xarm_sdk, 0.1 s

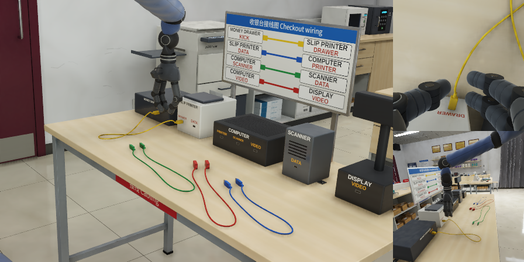R 675 -559 913, 1 1 -100, 2 100 1, 19, tips 0 -22 177, 15 20 178, -15 20 178. Base. Camera -626 -1895 1426, 70 64 -31, 68 -73 4
arm.set_servo_cartesian([675.1, -559.3, 913.1, 179.7, 0.6, 178.9])
arm.set_gripper_position(108)
arm.move_thumb(0.0, -21.7, 176.7)
arm.move_index(15.2, 20.1, 178.0)
arm.move_middle(-15.2, 20.2, 178.0)
base.move(0.0, 0.0, 0.0)

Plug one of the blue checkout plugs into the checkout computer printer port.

arm.set_servo_cartesian([675.9, -558.9, 912.6, 179.5, 0.1, 178.9])
arm.set_gripper_position(109)
arm.move_thumb(0.0, -22.1, 177.0)
arm.move_index(15.2, 20.7, 177.9)
arm.move_middle(-15.2, 20.3, 177.9)
